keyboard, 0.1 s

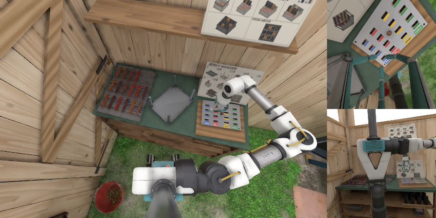R 373 926 418, 0 100 -1, 2 -1 -100, 35, tips 0 -23 199, 18 10 199, -25 14 199. Base. Camera 1083, -1 91 41, 100 1 0

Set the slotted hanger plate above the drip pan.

> d21 f7 w3 e7 z4 middle 1 0 0
